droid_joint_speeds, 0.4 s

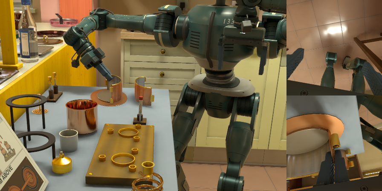R joints 116 84 -122 102 -44 81 -91, 359 -325 58, -14 69 -71, -98 -20 0, 4. L joints 118 41 -98 97 -68 97 -124, 450 183 178, 0 0 -100, 0 -100 0, 110. Torso joints 253. Base. Camera 1533 378 427, -86 -41 -31, -44 90 2

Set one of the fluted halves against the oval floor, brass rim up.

[0.00, 0.00, 0.00, 0.00, 0.00, 0.00, 0.00, 0.78, 0.00, 0.00, 0.00, 0.00, 0.00, 0.00, 0.00, 0.00, 0.000, 0.000, 0.000, 0.000]
